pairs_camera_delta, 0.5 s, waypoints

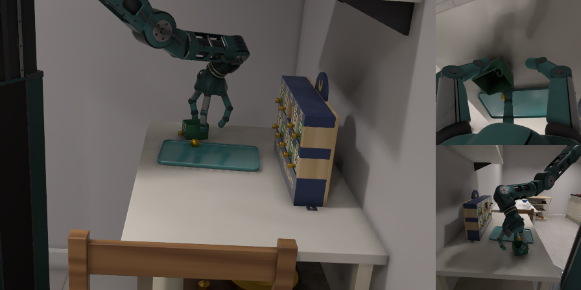R -32 -66 1722, -12 94 33, 75 30 -59, 74, tips 0 -46 153, 38 22 153, -41 24 153. Base. Camera 583, 7 -93 -35

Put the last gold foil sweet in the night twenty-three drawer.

position x=+7 y=-31 z=-13 rotation rx=+0.6 ry=-2.9 rz=-2.1 grip=-1 thumb thumb_x=+0 thumb_y=+0 thumb_z=+0 index index_x=+1 index_y=+1 index_z=+0 middle middle_x=+2 middle_y=-1 middle_z=+0 | base forward=+0 left=+0 turn_left=+0.0
